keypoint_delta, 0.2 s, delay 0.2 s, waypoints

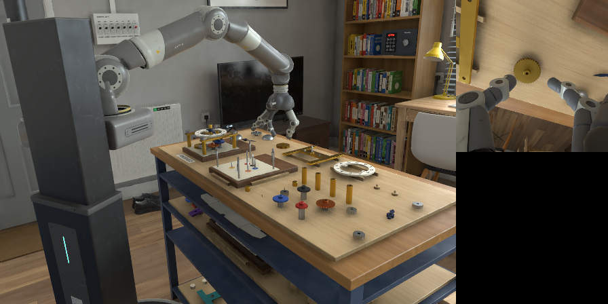R 208 388 1484, 0 100 0, -76 0 65, 53, tips 0 -39 176, 30 124 157, 0 37 178, -30 125 157. Base. Camera 461, -1 30 95, 100 5 0

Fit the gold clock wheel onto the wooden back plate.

R502506498496500503504500497t500505500i500500500m500496500r500500500 B500500500
